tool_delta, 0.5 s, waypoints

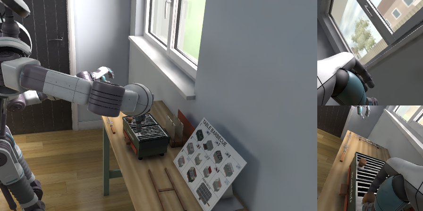R -43 874 1556, 0 100 1, 3 -1 100, 11, tips 22 37 153, 23 81 154, 9 55 78. L -291 869 2216, 39 69 61, -36 73 -59, 24, tips 22 -36 153, 30 -80 155, 6 -81 155. Base. Camera 1053, 3 43 90, 100 -7 0

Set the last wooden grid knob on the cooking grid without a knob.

R501499512499500501489t501512497i502489497m500500500 L500501501t500500500i500499500 B501500500
